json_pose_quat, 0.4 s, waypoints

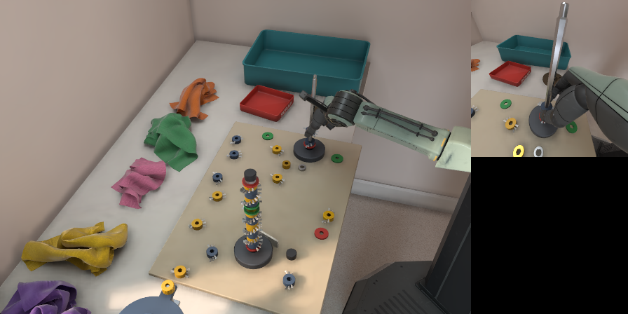R 197 -468 107, 22 -41 -89, -88 -48 0, 13, tips 20 32 149, 21 74 150, 8 54 76, -14 52 67. Camera 879 333 960, -34 -65 -68, -86 50 -5
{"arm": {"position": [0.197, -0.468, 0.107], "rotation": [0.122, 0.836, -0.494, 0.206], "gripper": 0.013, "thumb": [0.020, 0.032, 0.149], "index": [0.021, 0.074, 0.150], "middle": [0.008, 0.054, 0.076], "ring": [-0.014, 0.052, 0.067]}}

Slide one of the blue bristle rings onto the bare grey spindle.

{"arm": {"position": [0.196, -0.468, 0.080], "gripper": 0.001, "thumb": [0.021, 0.038, 0.148], "index": [0.022, 0.068, 0.148]}}
